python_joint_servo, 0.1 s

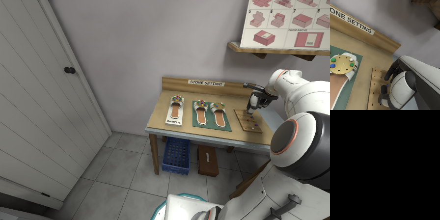R joints 26 9 93 -9 48 -18, 644 -253 915, 0 1 -100, 92 -39 0, 7, tips 24 46 155, 25 87 157, 9 62 105, -14 57 93, -31 56 84. Torso joints 287. Base. Camera 25 171 1364, 76 14 -64, 18 -98 0
arm.servo_j([0.458, 0.157, 1.616, -0.158, 0.845, -0.310])
arm.gripper.move(0.007)
arm.move_thumb(0.024, 0.046, 0.155)
arm.move_index(0.025, 0.087, 0.157)
arm.move_middle(0.009, 0.062, 0.105)
arm.move_ring(-0.014, 0.057, 0.093)
arm.move_little(-0.031, 0.056, 0.084)
torso.move(0.287)
base.move(0.000, 0.000, 0.000)

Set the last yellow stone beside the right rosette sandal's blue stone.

arm.servo_j([0.536, 0.195, 1.618, -0.080, 0.805, -0.415])
arm.gripper.move(0.006)
arm.move_thumb(0.024, 0.047, 0.155)
arm.move_index(0.025, 0.086, 0.157)
arm.move_little(-0.030, 0.056, 0.085)
